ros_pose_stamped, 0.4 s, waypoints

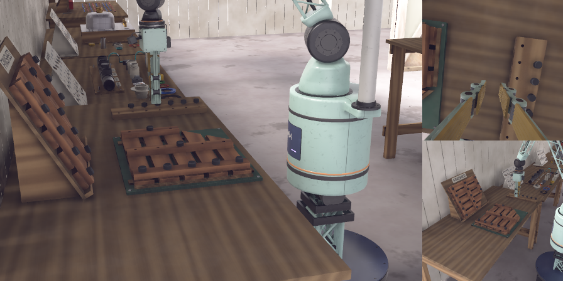R 595 -173 94, 1 2 -100, 0 -100 -2, 35. Base. Camera 857 1799 613, -22 -92 -33, -97 23 -1
pose: {position: {x: 0.5952, y: -0.1735, z: 0.0945}, orientation: {x: -1.000, y: 0.000, z: -0.005, w: 0.012}}
gripper: {position: 0.0346}
base: {forward: 0.0000, left: 0.0000, turn_left: 0.000}

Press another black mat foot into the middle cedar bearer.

pose: {position: {x: 0.5719, y: -0.2920, z: 0.0833}, orientation: {x: -1.000, y: 0.000, z: -0.001, w: 0.001}}
base: {forward: -0.0001, left: -0.0001, turn_left: 0.000}
